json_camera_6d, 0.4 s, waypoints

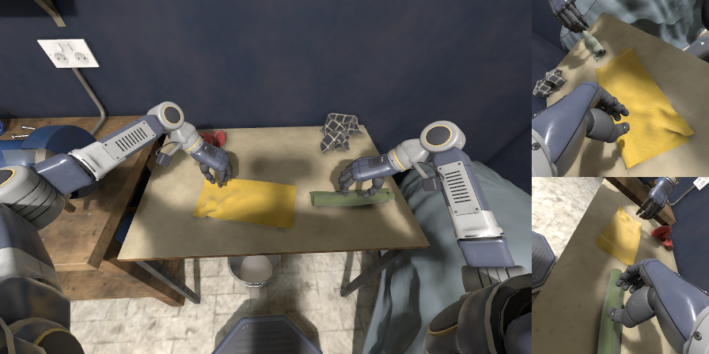R 263 47 616, 0 65 76, -98 -15 12, 40, tips 15 19 125, 21 74 125, 4 74 125, -12 75 122, -28 77 109. L -154 14 668, -9 63 77, -99 -15 1, 9, tips 14 -34 125, 23 -59 128, 3 -58 127, -13 -60 122, -29 -62 111. Base. Head -3 50. Camera 1403, 0 -64 -77
{"right": {"position": [0.263, 0.047, 0.616], "rotation": [-0.196, 0.749, -0.634, -0.981, -0.151, 0.125], "gripper": 0.040, "thumb": [0.015, 0.019, 0.125], "index": [0.021, 0.074, 0.125], "middle": [0.004, 0.074, 0.125], "ring": [-0.012, 0.075, 0.122], "little": [-0.028, 0.077, 0.109]}, "left": {"position": [-0.154, 0.014, 0.668], "rotation": [-0.119, 0.762, -0.636, -0.989, -0.150, 0.005], "gripper": 0.009, "thumb": [0.014, -0.034, 0.125], "index": [0.023, -0.059, 0.128], "middle": [0.003, -0.058, 0.127], "ring": [-0.013, -0.060, 0.122], "little": [-0.029, -0.062, 0.111]}, "base": [0.000, 0.000, 0.000], "head": [-0.054, 0.872]}

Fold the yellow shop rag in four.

{"right": {"position": [0.263, 0.047, 0.616], "rotation": [-0.196, 0.748, -0.634, -0.981, -0.151, 0.125], "gripper": 0.040, "thumb": [0.015, 0.019, 0.124], "index": [0.021, 0.074, 0.125], "middle": [0.004, 0.074, 0.125], "ring": [-0.012, 0.075, 0.122], "little": [-0.027, 0.077, 0.109]}, "left": {"position": [-0.177, 0.038, 0.702], "rotation": [-0.114, 0.761, -0.639, -0.993, -0.074, 0.089], "gripper": 0.051, "thumb": [0.015, -0.014, 0.124], "index": [0.022, -0.080, 0.126], "middle": [0.004, -0.079, 0.126], "ring": [-0.013, -0.079, 0.121], "little": [-0.027, -0.082, 0.109]}, "base": [0.000, 0.000, 0.000], "head": [-0.055, 0.871]}
